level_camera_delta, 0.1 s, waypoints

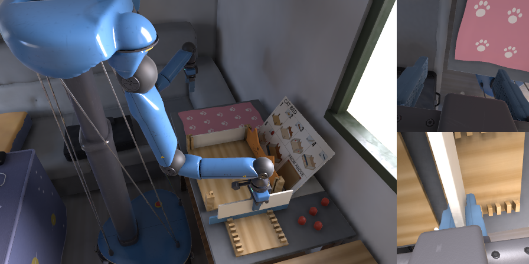R 224 956 631, 1 100 -1, 22 -1 -97, 12. L -50 880 1391, 0 100 0, 26 0 -97, 94. Base. Camera 1082, 0 67 75, 100 0 0

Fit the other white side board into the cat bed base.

R492478519501500501488 L500500501 B500500500
